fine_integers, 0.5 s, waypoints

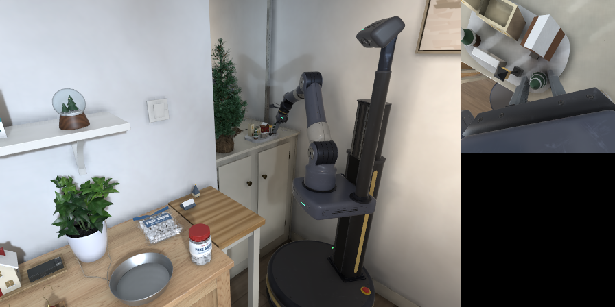R 115 -539 137, 37 -9 -92, -26 -97 -1, 39. Base. Camera 667 1070 648, -15 -92 -37, -99 17 -2
11534,-53890,13699,30129,-3996,6045,3943,0,0,0

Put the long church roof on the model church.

11506,-53879,16414,30072,-3955,5973,4347,-6,-80,-1
